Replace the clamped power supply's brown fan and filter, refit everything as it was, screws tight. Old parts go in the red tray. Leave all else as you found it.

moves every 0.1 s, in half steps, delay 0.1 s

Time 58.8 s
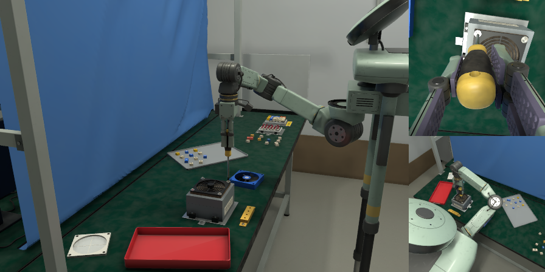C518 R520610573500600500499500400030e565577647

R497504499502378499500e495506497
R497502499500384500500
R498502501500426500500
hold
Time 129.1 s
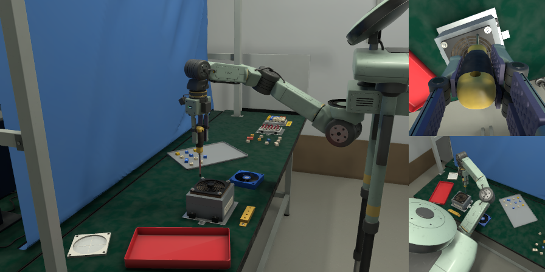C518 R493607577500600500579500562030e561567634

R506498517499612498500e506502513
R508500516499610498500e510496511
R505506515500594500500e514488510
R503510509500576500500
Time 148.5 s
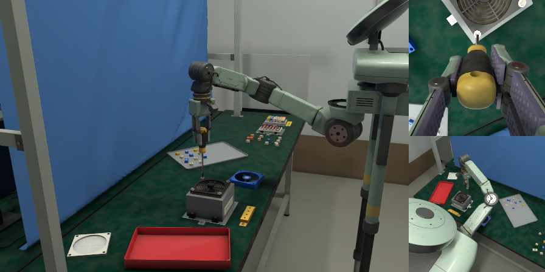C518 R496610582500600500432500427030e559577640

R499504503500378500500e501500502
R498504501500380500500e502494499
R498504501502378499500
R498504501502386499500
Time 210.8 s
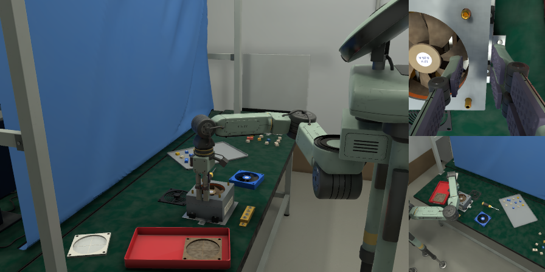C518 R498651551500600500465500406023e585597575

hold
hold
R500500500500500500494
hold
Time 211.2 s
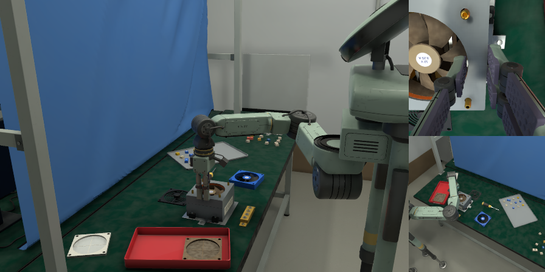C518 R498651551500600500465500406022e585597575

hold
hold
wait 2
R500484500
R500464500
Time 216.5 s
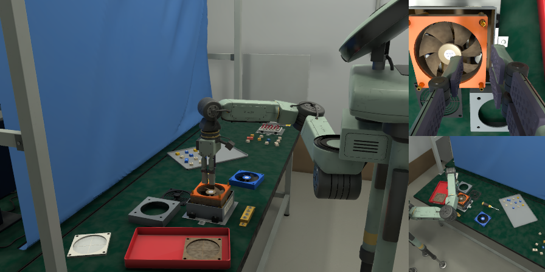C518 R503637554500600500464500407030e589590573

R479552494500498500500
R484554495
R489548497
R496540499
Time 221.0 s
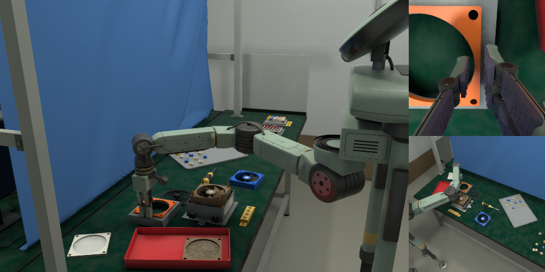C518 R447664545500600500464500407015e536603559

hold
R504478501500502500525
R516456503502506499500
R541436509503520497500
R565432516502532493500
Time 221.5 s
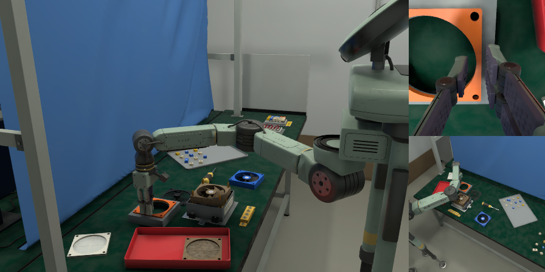C518 R449658546501600501461501408027e539598561

R583432523504542492500
R592438522506546492500
R598444522506548492500
R599452524508550491500
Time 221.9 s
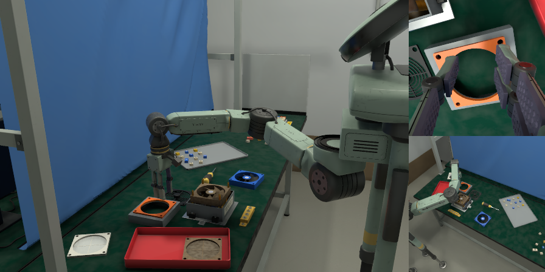C518 R467644550506600504435506424040e554588567

R604462527508552491500
R596474523508548491500
R573494518506536494500
R544510511503522495500
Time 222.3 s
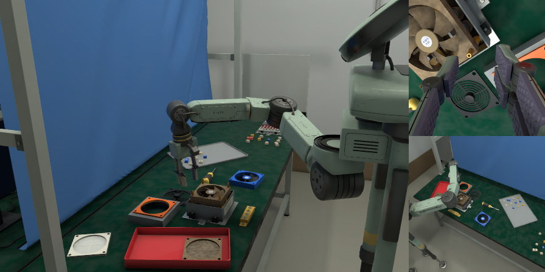C518 R488637555512599507413514452040e570582570

R521512506501512496500
R507506502
hold
R500500500500500500500
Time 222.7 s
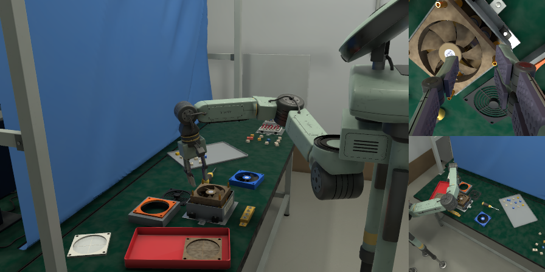C518 R492639556515599506410516459040e572582570

R498504501
R491518505
R482538508
R478552509
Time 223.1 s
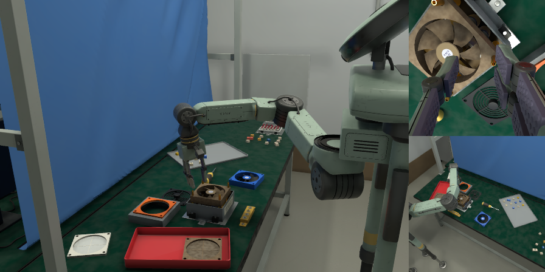C518 R490643557514599506410516459040e570584570

R482558508
R491548505
R498534501
R500518500
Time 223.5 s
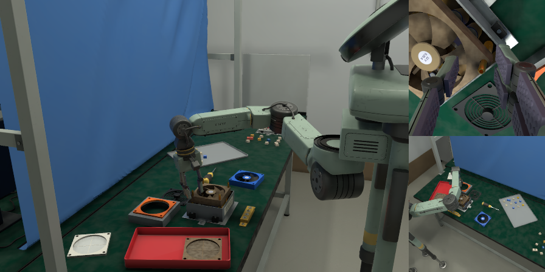C518 R488653558515599506410516459040e567589571

R500506500
hold
hold
R500500500500500500484
hold
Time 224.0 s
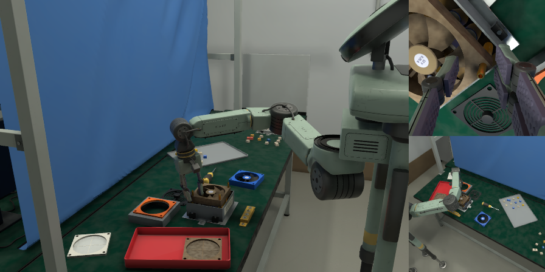C518 R488654558515599506410516459039e567590571

hold
hold
hold
hold
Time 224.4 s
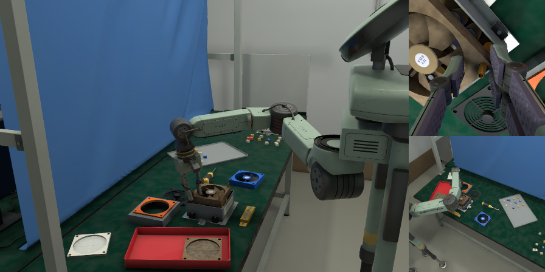C518 R488653558515599507410516459028e567590571

R500502500500500500494
hold
hold
hold
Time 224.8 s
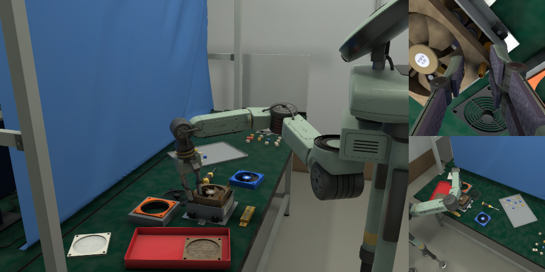C518 R488653558515599507410516459028e567590571

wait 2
R500486500
R500470500
R500458500
R500454500
R500452500
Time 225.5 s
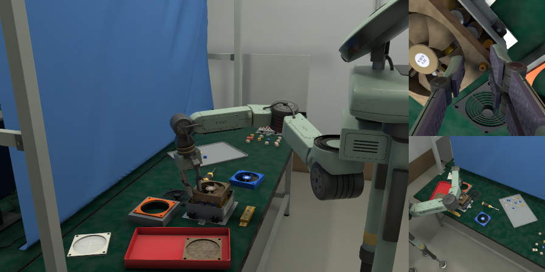C518 R488647558514599506410516459028e568586570

R499450496500506500500
R495448485503526503500
R491448472504550507500
R487462460505566509500
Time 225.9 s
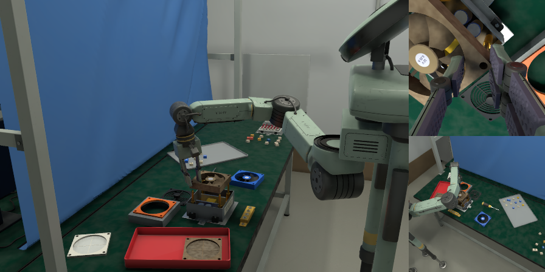C518 R487636556513599506405514472028e568580568

R485480456505574509500e494468487
R485492456503578508500e494470487
R485500456501578508500e495482491
R485506456501576508500e492510503
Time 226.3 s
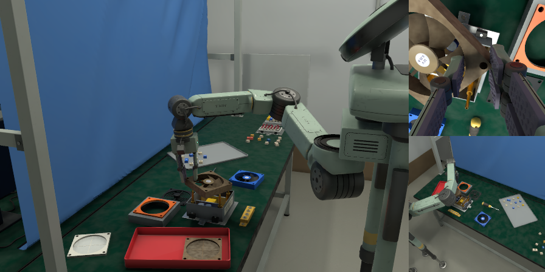C518 R484633547508600502404507527028e567575566

R485510456501578508500e491514503
R485514456498578507500e488512502
R485518454497580505500e484520503
R485522454495580504500e484516501
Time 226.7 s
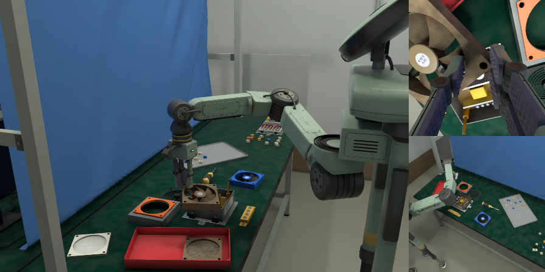C518 R481635537502600499435502576028e564578567

R485526456495578504500
R487526456495578504500
R485530454492578503500
R485536456491578503500e484522503
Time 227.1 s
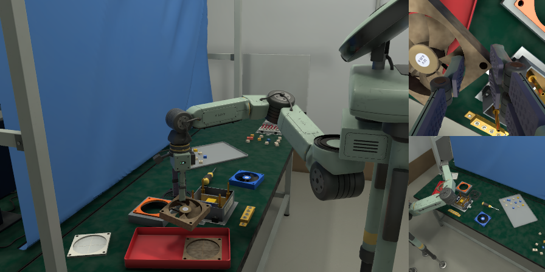C518 R477641527497600496488503599028e561577566

R485542456489580504500e484536508
R487550454488580502500e482528504
R487556456487578500500
R487566460487570500500
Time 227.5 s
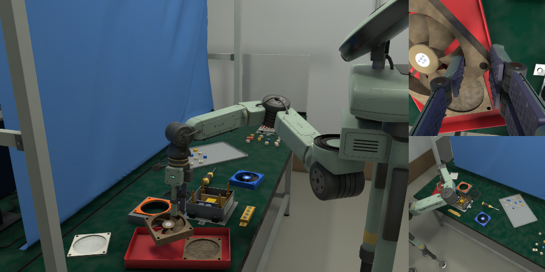C518 R474652518492599492545510589028e557583566

R489572466489558499500
R494558481494534500500
R497536492496512501500
R500516500
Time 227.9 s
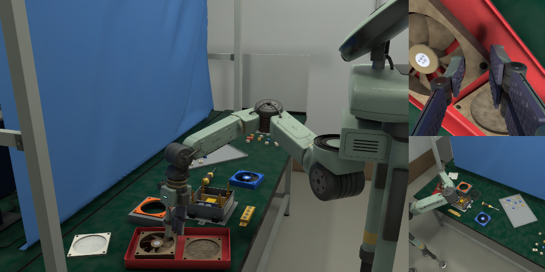C518 R472665512490599490572514567028e553587566

hold
R501502502502500499500
hold
R500502500502500499510
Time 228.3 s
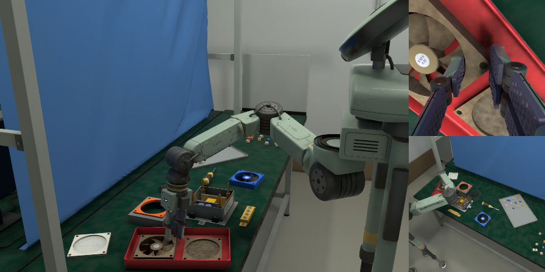C518 R472666512488599489572516567028e554587566

R500500500502500499508
hold
hold
hold
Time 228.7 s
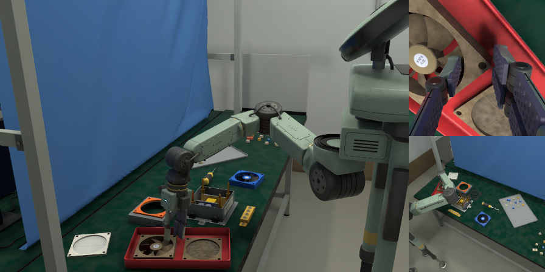C518 R472666512489599490573515567038e554587566

hold
hold
hold
hold
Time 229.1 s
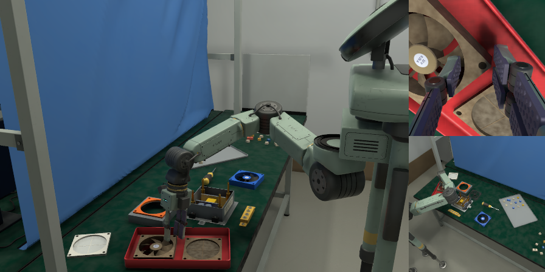C518 R472666512489599490573515567036e554587566

R504474505500496500505
R509446516502490499500
R523424543504470501500
R537422568506450500500
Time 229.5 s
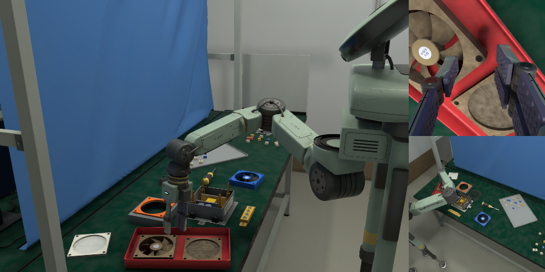C518 R475656516490599490565514575041e559583567

R549430589508436499500
R554440600510428499500
R559452607509424497500
R560460611509420497500
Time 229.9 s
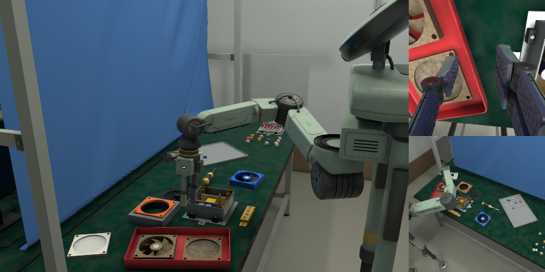C518 R486643537494600493520508598041e575581570

R563468612508418497500
R563474614507418496500
R563480614506418494500
R562484616506416494500
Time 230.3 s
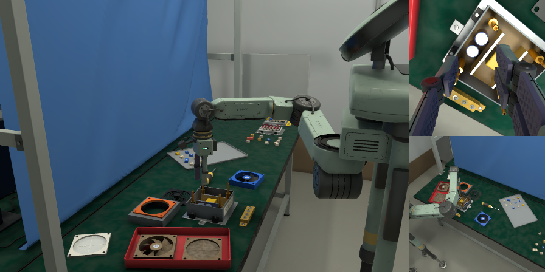C518 R499637561500600496461504592041e589585572

R564492618504414492500
R564498616502414493500e537506498
R564504616501414491500e534494495
R565510620501414491500e528500497
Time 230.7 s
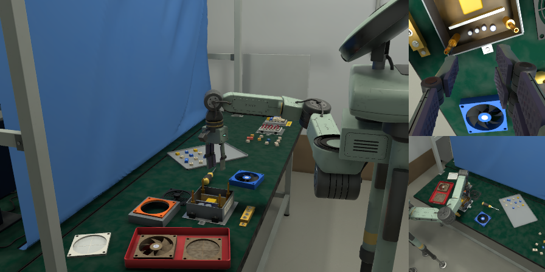C518 R513636586506600499414506551041e597587572

R561520614499418490500e519510500
R559532609499420490500e514498497
R556548604497424491500e510502499
R549558591497434492500
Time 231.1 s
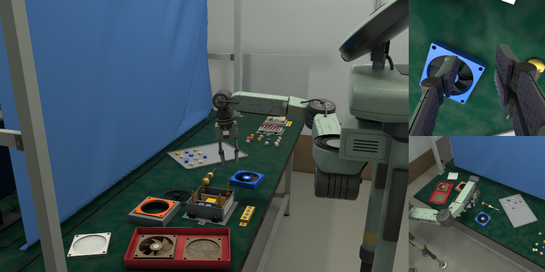C518 R526642609513599502401513494041e601588572

R533562561498456494500
R516552528501478496500
R504532511
hold
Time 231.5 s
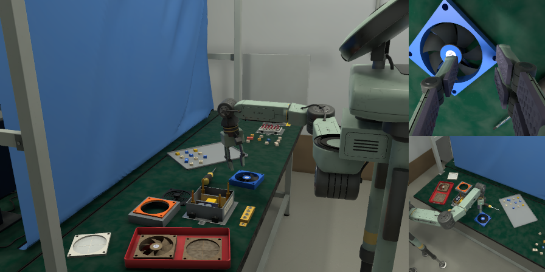C518 R531652618515599504405515473041e601593573

hold
R500500500500498500500
hold
hold
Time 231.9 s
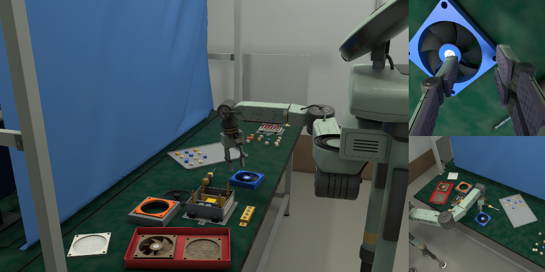C518 R531653618515599504405516472041e601593573

R489520506
R481538513
R479554513
R485556511
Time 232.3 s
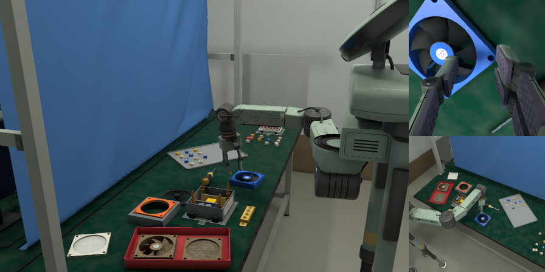C518 R528660620515599504405516472041e597597574

R492548507
R497536503
R499520498
hold
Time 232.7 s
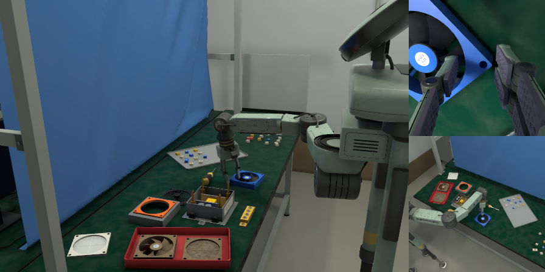C518 R527668621515599504405516472041e596600575

hold
hold
R500500500501500502483
hold
R500502500500500500500
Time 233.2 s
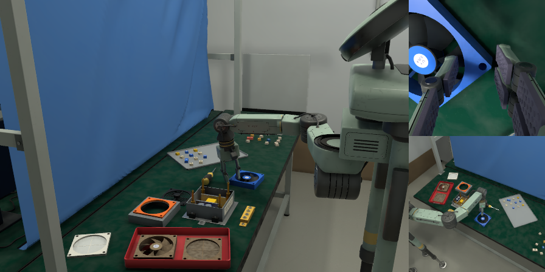C518 R527667621515599504405515472039e597600575

R500502500
hold
hold
hold
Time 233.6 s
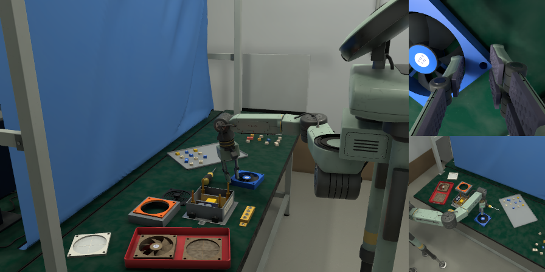C518 R527667621515599505405516472028e596600575

R500504500500500500494
hold
hold
hold
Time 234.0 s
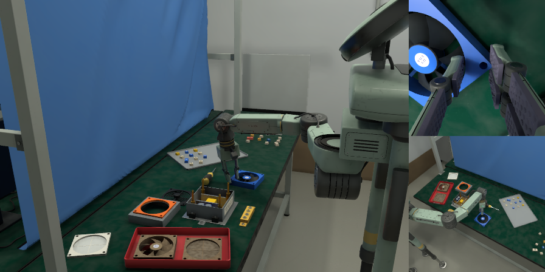C518 R527667621515599505405516472028e596600575

hold
R497476497500502500500
R492448490501508502500
R481414475501526502500
R469394458499544503500
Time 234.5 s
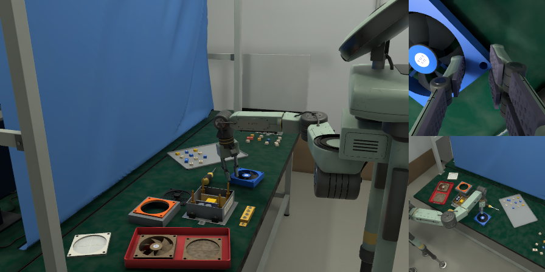C518 R526660620514599504404515477028e596595574

R455396441499560503500
R444404428501572504500
R443424424501576502500
R441438423498578501500
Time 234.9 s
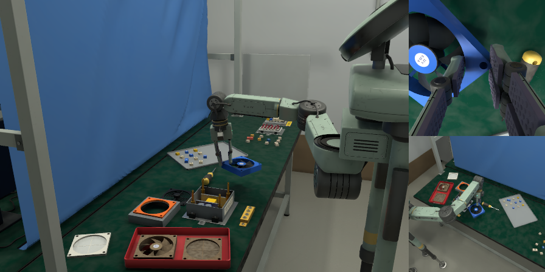C518 R516639606512599499403512523028e591585572

R440456421496580499500
R439472419496582499500
R443502424497578497500
R448528433497570497500
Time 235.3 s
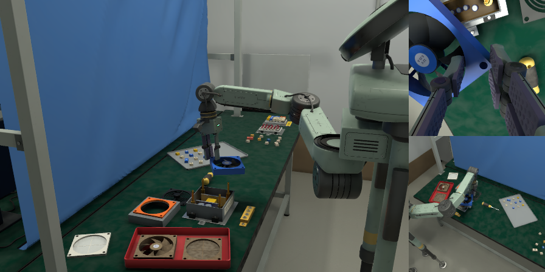C518 R503631589508599490433513574028e583580571

R465546453497548497500
R484548476497526499500
R496530493
R499510498498502501500
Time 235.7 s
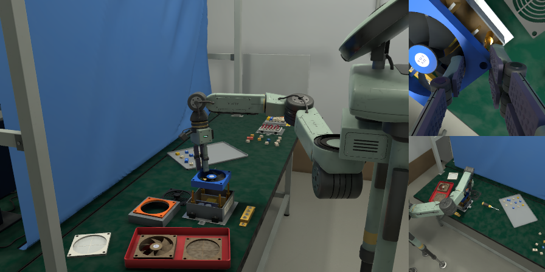C518 R496640581506599487459515590028e581583572

R500500500
hold
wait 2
R501502502
R501506502497500499500
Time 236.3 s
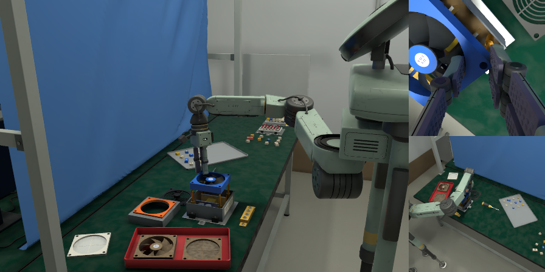C518 R496640581506599486459515590028e581584572

R500510500
R500510500
R500508500
R502508499
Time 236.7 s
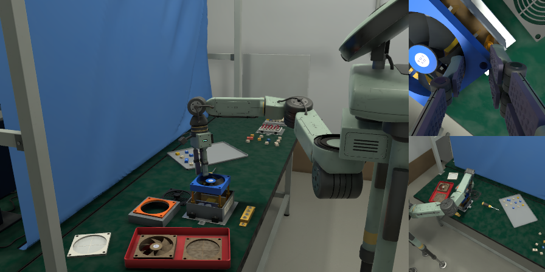C518 R496643581507599485459516590027e581585572

R502506499
R500502500
R500500500
hold
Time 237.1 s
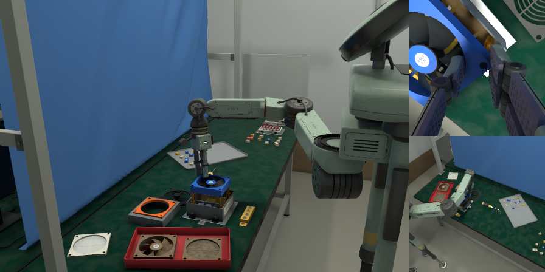C518 R496644581507599485459516590027e581585572

hold
R500512500
R500524500
R500532500
R500532500
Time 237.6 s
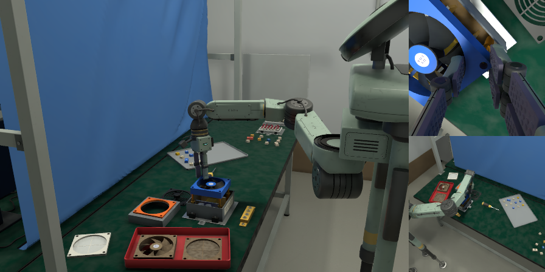C518 R496647581507599485459516590028e581587573

R500530500
R500526500
R500516500
hold
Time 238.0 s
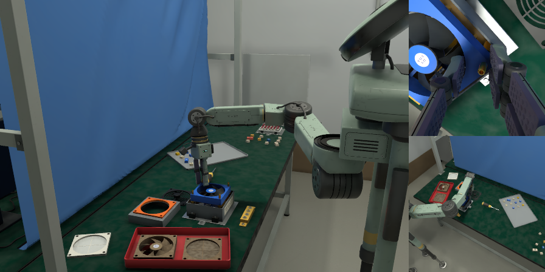C518 R496653581507599485459516590028e581590573

hold
R500502500500500500510
R500500500500500500508
hold
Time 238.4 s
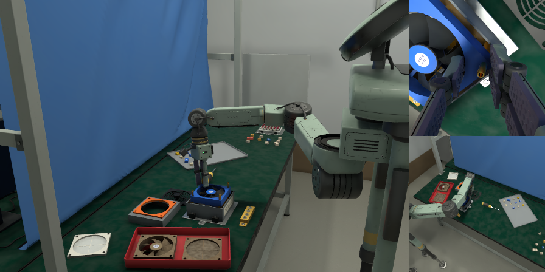C518 R496653581507599486459516590033e581590573

hold
hold
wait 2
R500470500
R493444498502504499500
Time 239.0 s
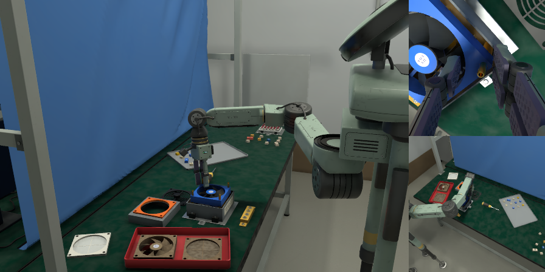C518 R496651581507599485459516590036e581589573

R454442488506524500500
R410458475510546499500
R380482468514560497500
R371502467515564499500
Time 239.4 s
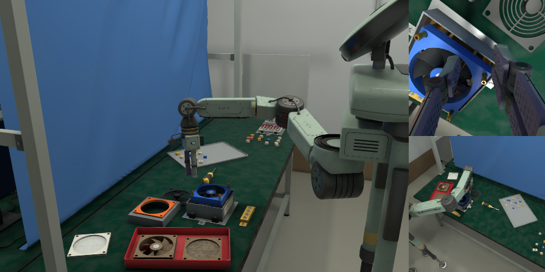C518 R480642577505599490487510599036e567583569

R369516468515566501500
R381526472514562504500
R410532477510546505500
R444532485508530504500
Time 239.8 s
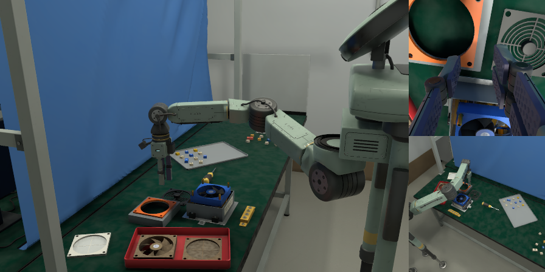C518 R455647570501600498529501596036e545584561

R475522494
R491508499503504501500
hold
hold
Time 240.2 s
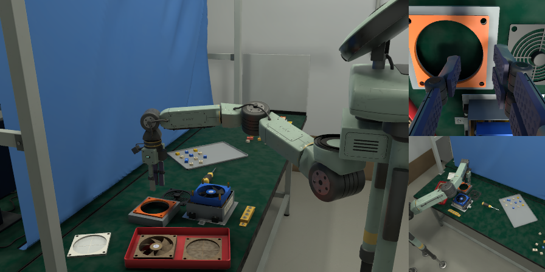C518 R452649569500600500536500593036e542586560

R508514504500500500485
R515526506
R520532508
R517534507
